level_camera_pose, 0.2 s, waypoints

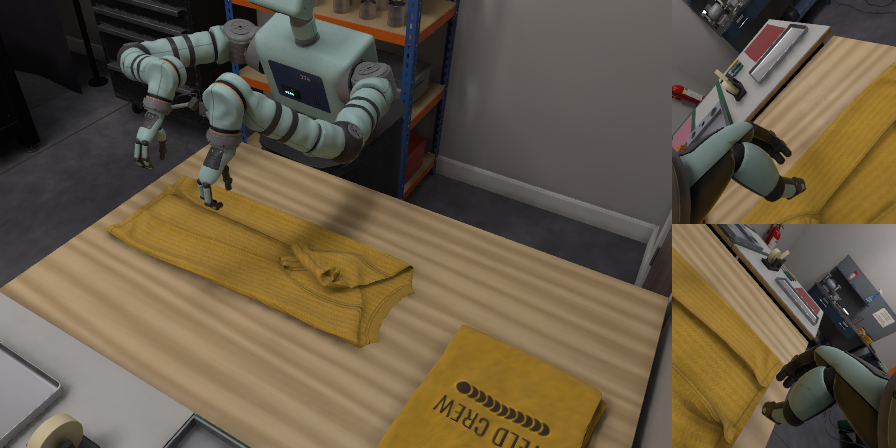R -424 796 1171, 0 100 0, -50 0 -87, 30, tips 13 18 104, 18 61 105, 3 61 105. L -225 720 942, 15 96 26, 48 -30 83, 30, tips 13 -18 105, 18 -61 105, 3 -61 105. Base. Camera 923, 0 65 76, 100 -1 0
R394699543500600500450500413030t500500500i500500500m500500500 L444680485515596526548470583030t500500500i500500500m500500500 B500500500

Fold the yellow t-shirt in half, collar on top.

R401699541501600500450500413030i500501500 L444680486515596526548471583030t500501500i500499500 B511473501
